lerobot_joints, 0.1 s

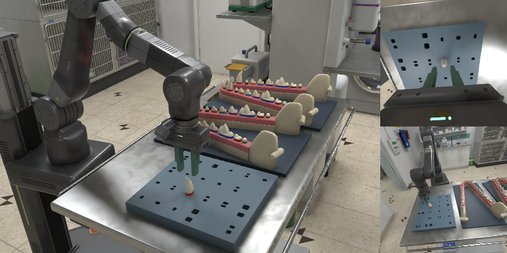R joints 9 38 74 0 68 -90, 586 -152 973, 0 0 -100, -99 17 0, 33. Torso joints 428. Base. Camera 907 -880 1494, -35 82 -45, 93 37 -5
{"j1.pos": 9.3, "j2.pos": 38.3, "j3.pos": 73.6, "j4.pos": 0.0, "j5.pos": 68.1, "j6.pos": -89.8, "grip.pos": 30, "t1.pos": 428.3, "forward.pos": 0.0, "left.pos": 0.0, "turn_left.pos": 0.0}

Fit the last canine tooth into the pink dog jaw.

{"j1.pos": 9.2, "j2.pos": 39.2, "j3.pos": 74.5, "j4.pos": 0.0, "j5.pos": 66.3, "j6.pos": -89.8, "grip.pos": 30, "t1.pos": 428.2, "forward.pos": 0.0, "left.pos": 0.0, "turn_left.pos": 0.0}
